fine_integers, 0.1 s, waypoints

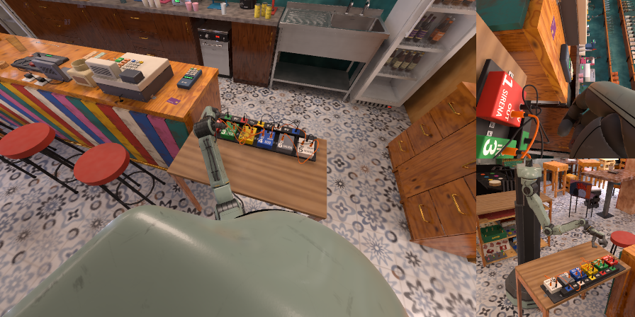R 544 519 158, 75 -10 -65, 23 97 11, 23, tips 22 27 128, 22 86 130, 7 53 90, -14 48 80. Base. Head 38 57. Camera 86 43 772, 44 34 -84, 61 -79 0
54429,51887,15824,3169,22589,30,2324,2218,2685,12835,2228,8582,13039,743,5255,8992,-1370,4849,7956,0,0,0,6551,9881

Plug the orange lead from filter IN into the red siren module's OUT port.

53619,45869,16782,4822,22504,723,2340,2220,2664,12836,2205,8582,13031,740,5255,9003,-1334,4802,7897,0,0,5,6526,9881
